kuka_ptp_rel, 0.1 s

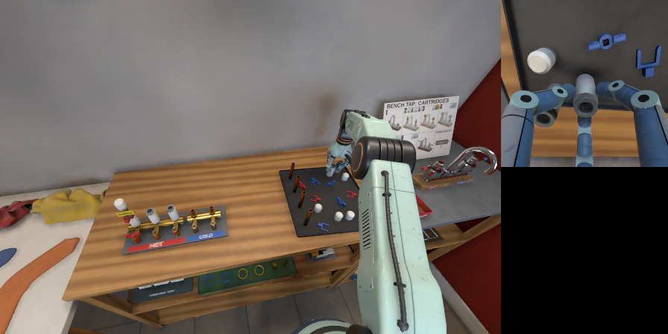R joints 26 63 44 3 69 -87, 612 -301 915, -1 0 -100, 50 87 0, 29, tips 0 -21 146, 21 12 146, -19 11 146. Torso joints 306. Base. Head -11 45. Camera 50 195 1561, 69 -13 -71, -18 -98 0

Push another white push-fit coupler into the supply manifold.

GRIP(25.6)
SET_thumb({thumb_x 0.0, thumb_y 1.2, thumb_z 0.0})
